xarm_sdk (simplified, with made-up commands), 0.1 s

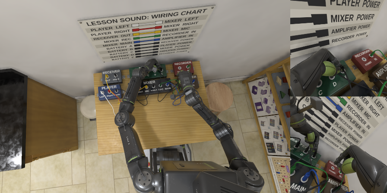R 608 3 977, 49 8 -87, 86 12 49, 0, tips 10 46 121, 21 47 124, 6 44 68, -10 41 61, -21 40 55. L 690 121 906, -2 -63 -78, -100 5 -1, 0, tips 13 -40 125, 18 -52 126, 7 -45 64, -10 -42 57, -22 -41 52. Base. Camera 251 217 1965, 21 0 -98, 1 -100 0
right.set_servo_cartesian([608.3, 3.3, 977.1, 150.5, -0.7, 98.3])
right.set_gripper_position(0)
right.move_thumb(9.6, 46.4, 120.8)
right.move_index(21.0, 46.8, 124.3)
right.move_middle(6.3, 43.6, 68.1)
right.move_ring(-9.8, 41.1, 60.7)
right.move_little(-21.0, 40.1, 54.9)
left.set_servo_cartesian([689.7, 121.2, 905.6, -179.1, -39.0, -93.2])
left.set_gripper_position(0)
left.move_thumb(12.5, -40.4, 124.9)
left.move_index(17.5, -51.8, 125.7)
left.move_middle(6.7, -44.5, 64.0)
left.move_ring(-10.2, -42.2, 57.1)
left.move_little(-21.7, -41.4, 51.6)
base.move(0.0, 0.0, 0.0)

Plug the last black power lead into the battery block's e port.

right.set_servo_cartesian([609.5, 3.1, 976.4, 150.6, -0.7, 98.3])
right.move_thumb(12.2, 45.4, 121.9)
right.move_index(21.2, 48.4, 124.9)
right.move_middle(6.3, 43.6, 68.8)
right.move_ring(-10.0, 41.4, 61.5)
right.move_little(-21.0, 40.1, 55.2)
left.set_servo_cartesian([686.1, 123.2, 889.2, -180.3, -37.8, -92.7])
left.set_gripper_position(1)
left.move_thumb(15.6, -50.9, 122.1)
left.move_index(18.5, -40.8, 121.8)
left.move_middle(6.7, -44.1, 66.6)
left.move_ring(-10.3, -41.9, 58.5)
left.move_little(-21.0, -40.5, 53.6)
base.move(-0.1, -0.1, 0.0)
